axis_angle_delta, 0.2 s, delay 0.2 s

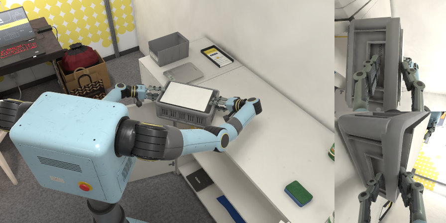R 609 -373 954, 37 81 -45, 2 48 88, 30. L 636 -89 954, 34 -92 -19, -2 -21 98, 44. Camera -480 -465 1987, 67 22 -71, 26 -96 -4

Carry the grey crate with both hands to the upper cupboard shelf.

right position: 0.0 0.0 0.0; rotation: 0.99 -0.14 -0.02 0.5; gripper: 0.0
left position: -0.1 0.0 0.0; gripper: 0.2
